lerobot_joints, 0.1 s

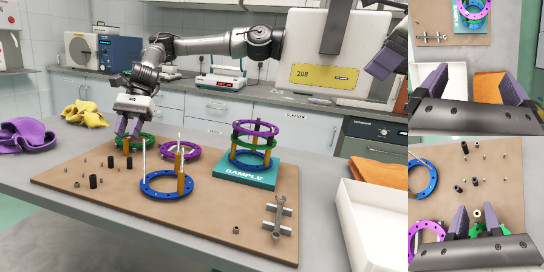R joints 40 82 -56 107 -117 38 25, 516 -480 78, 65 10 -76, 15 -99 0, 30. L joints 76 31 -52 115 -80 97 -18, 435 64 295, -7 -45 -89, -98 19 -1, 94. Torso joints 338. Camera 1055 -87 317, -89 -29 -34, -34 94 8
{"right_j1.pos": 40.4, "right_j2.pos": 81.9, "right_j3.pos": -56.4, "right_j4.pos": 107.3, "right_j5.pos": -117.5, "right_j6.pos": 38.5, "right_j7.pos": 25.4, "right_grip.pos": 32, "left_j1.pos": 75.8, "left_j2.pos": 30.8, "left_j3.pos": -51.8, "left_j4.pos": 114.6, "left_j5.pos": -80.4, "left_j6.pos": 97.3, "left_j7.pos": -17.9, "left_grip.pos": 100, "t1.pos": 338.0}

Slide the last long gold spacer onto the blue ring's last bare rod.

{"right_j1.pos": 39.1, "right_j2.pos": 81.0, "right_j3.pos": -57.0, "right_j4.pos": 106.2, "right_j5.pos": -119.3, "right_j6.pos": 36.8, "right_j7.pos": 26.2, "right_grip.pos": 32, "left_j1.pos": 75.8, "left_j2.pos": 30.8, "left_j3.pos": -51.8, "left_j4.pos": 114.6, "left_j5.pos": -80.4, "left_j6.pos": 97.3, "left_j7.pos": -17.9, "left_grip.pos": 100, "t1.pos": 338.1}
